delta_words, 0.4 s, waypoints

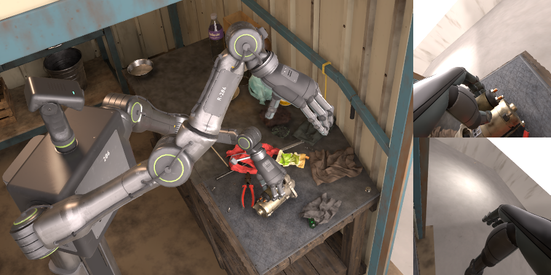R 111 850 914, 0 100 0, 94 0 -33, 114, tips 18 -13 147, 25 124 148, 5 125 149, -15 125 145, -33 123 122. L 51 1591 1290, 4 100 3, -62 0 79, 39, tips 17 -24 148, 28 -81 149, 7 -81 149, -12 -51 67, -26 -49 60. Camera 1727, -9 70 71, 99 13 0

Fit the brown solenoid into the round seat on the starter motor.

R left 1 tipaway 0 L right 9 down 17 away 41 ccw 7 tipright 1 close 14t503471493i498516496m500514495r500500500l501501501
